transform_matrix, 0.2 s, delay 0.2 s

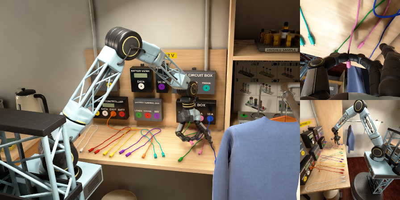R 593 -409 84, -11 -10 -99, 45 -89 4, 0, tips 0 -16 158, 30 94 176, 0 4 161, -30 94 176. Base. Camera -755 -720 836, 87 34 -35, 35 -94 -5
matrix: 0.887 0.450 -0.107 0.593 0.441 -0.892 -0.095 -0.409 -0.139 0.037 -0.990 0.084; gripper: 0.000; thumb: 0.000 -0.016 0.158; index: 0.030 0.094 0.176; middle: 0.000 0.004 0.161; ring: -0.030 0.094 0.176
base: 0.000 0.000 0.000

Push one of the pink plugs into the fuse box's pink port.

matrix: 0.573 0.817 -0.062 0.606 0.808 -0.576 -0.123 -0.413 -0.137 0.021 -0.990 0.105; thumb: 0.000 0.005 0.145; middle: 0.000 -0.027 0.135
